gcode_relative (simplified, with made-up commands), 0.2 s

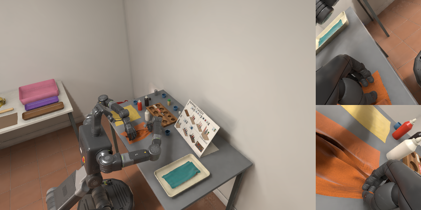R 553 92 14, 0 1 -100, 0 100 1, 0, tips 15 43 122, 20 56 125, 4 56 124, -13 53 122, -28 55 109. L 350 87 28, 0 -3 -100, 0 100 -3, 17, tips 15 -31 124, 21 -63 126, 4 -63 125, -13 -63 122, -28 -66 109. Base. Camera -29 -1149 1281, 39 72 -58, 87 -49 -2

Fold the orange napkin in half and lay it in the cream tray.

T2 G91 G1 X1.2 Y-1.2 Z0.4 A0.0 B0.0 C0.0 S23.0
T2 M100 (thumb) -0.1 2.1 0.0
T2 M100 (index) 0.0 -1.2 -0.1
T2 M100 (middle) 0.0 -3.0 -0.2
T2 M100 (ring) 0.0 -2.1 0.0
T2 M100 (little) 0.0 -1.8 0.0
